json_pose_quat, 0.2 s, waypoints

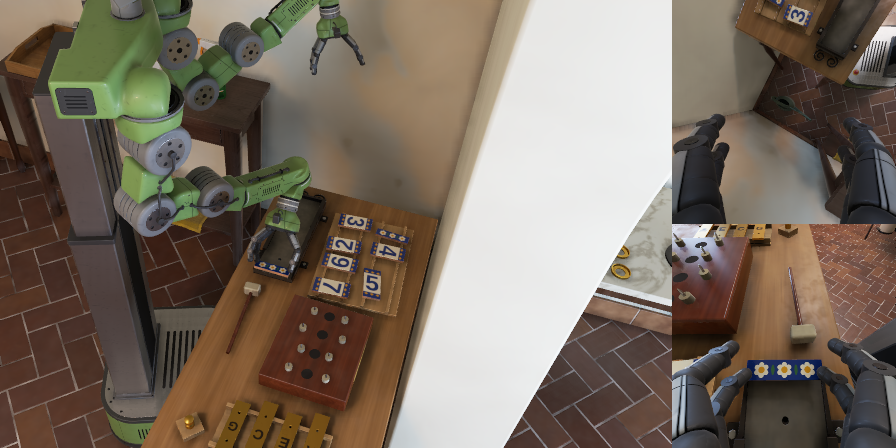R 332 -108 869, -27 -65 -71, -92 38 0, 98, tips 18 -57 146, 18 57 147, -18 48 148, -18 -48 148. L 547 426 1162, 19 -17 -97, -98 -9 -18, 126, tips 18 74 147, 18 -74 147, -18 -74 147, -18 74 147. Base. Camera 268 -1269 2209, 14 69 -71, 99 -11 8
{"right": {"position": [0.332, -0.108, 0.869], "rotation": [0.320, 0.513, -0.768, 0.212], "gripper": 0.098, "thumb": [0.018, -0.057, 0.146], "index": [0.018, 0.057, 0.147], "middle": [-0.018, 0.048, 0.148], "ring": [-0.018, -0.048, 0.148]}, "left": {"position": [0.547, 0.426, 1.162], "rotation": [0.002, -0.726, 0.676, -0.128], "gripper": 0.126, "thumb": [0.018, 0.074, 0.147], "index": [0.018, -0.074, 0.147], "middle": [-0.018, -0.074, 0.147], "ring": [-0.018, 0.074, 0.147]}, "base": [0.000, 0.000, 0.000]}

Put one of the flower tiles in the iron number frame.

{"right": {"position": [0.336, -0.099, 0.855], "rotation": [0.320, 0.517, -0.766, 0.211], "index": [0.018, 0.057, 0.146], "middle": [-0.018, 0.026, 0.146], "ring": [-0.018, -0.026, 0.146]}, "left": {"rotation": [0.000, -0.725, 0.677, -0.129]}}
